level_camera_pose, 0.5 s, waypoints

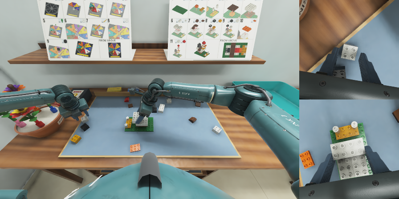R -59 426 339, -43 90 -1, 1 1 100, 62. L -390 457 364, -16 96 22, 80 0 60, 42. Base. Head 0 42. Camera 510, 0 67 74, 100 0 0
R485606335457590499501501600062 L403614341484596522580500560042 B500500500 E500500

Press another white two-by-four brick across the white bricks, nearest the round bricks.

R485609335460592501501499600053 E501500
